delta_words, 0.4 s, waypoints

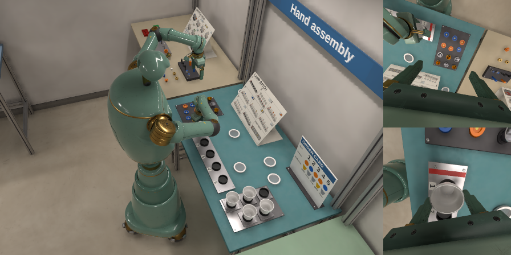R 73 1464 1380, -1 100 1, 78 1 63, 72. L 54 1175 1563, 1 100 0, -39 0 92, 110. Base. Camera 1547, 1 73 68, 100 -2 0

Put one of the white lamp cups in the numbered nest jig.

R up 1 open 19 L right 0 B500500500
